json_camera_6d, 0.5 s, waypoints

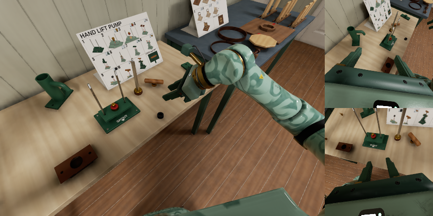R 24 -53 484, -65 22 73, 38 -73 57, 40. L -446 13 281, 29 -20 94, 90 40 -19, 94. Base. Head -12 52. Camera 583, 0 -62 -79
{"right": {"position": [0.024, -0.053, 0.484], "rotation": [-0.655, -0.649, -0.387, 0.385, -0.727, 0.568], "gripper": 0.040}, "left": {"position": [-0.446, 0.013, 0.281], "rotation": [0.332, -0.896, -0.294, 0.899, 0.395, -0.191], "gripper": 0.094}, "base": [0.000, 0.000, 0.000], "head": [-0.211, 0.908]}

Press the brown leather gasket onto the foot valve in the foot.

{"right": {"position": [0.024, -0.053, 0.484], "rotation": [-0.655, -0.649, -0.387, 0.385, -0.727, 0.568], "gripper": 0.040}, "left": {"position": [-0.420, 0.147, 0.417], "rotation": [0.472, -0.837, -0.276, 0.739, 0.547, -0.394], "gripper": 0.094}, "base": [0.000, 0.000, 0.000], "head": [-0.210, 0.908]}
